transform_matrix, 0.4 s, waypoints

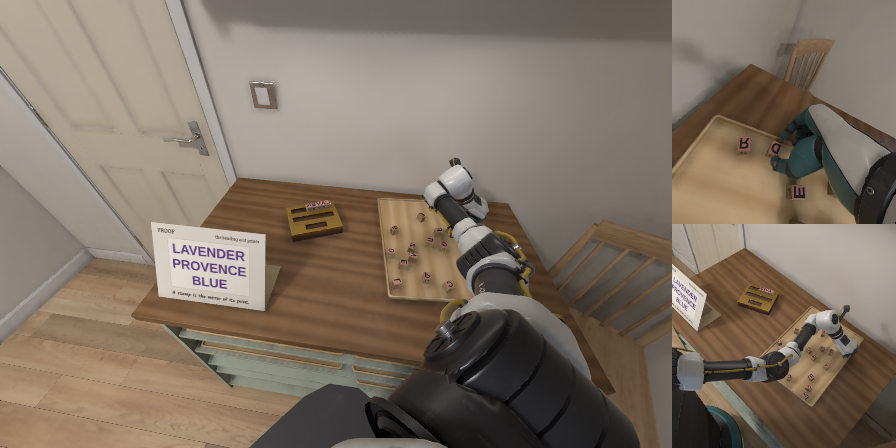R 263 -823 895, 17 -20 -97, -74 -67 0, 19, tips 15 23 124, 15 70 126, 7 44 74, -10 40 66, -21 39 60. Base. Head -40 42. Camera 67 -61 1470, 55 -47 -69, -64 -77 1
matrix: 0.648 -0.742 0.175 0.263 -0.715 -0.671 -0.196 -0.823 0.262 0.002 -0.965 0.895; gripper: 0.019; thumb: 0.015 0.023 0.124; index: 0.015 0.070 0.126; middle: 0.007 0.044 0.074; ring: -0.010 0.040 0.066; little: -0.021 0.039 0.060
base: 0.000 0.000 0.000
head: -0.698 0.740

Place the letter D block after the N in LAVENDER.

matrix: 0.648 -0.742 0.174 0.266 -0.715 -0.671 -0.197 -0.826 0.262 0.003 -0.965 0.881; gripper: 0.009; thumb: 0.014 0.029 0.124; index: 0.015 0.063 0.126; middle: 0.006 0.044 0.074; ring: -0.010 0.040 0.065
base: 0.001 0.000 0.000
head: -0.695 0.739
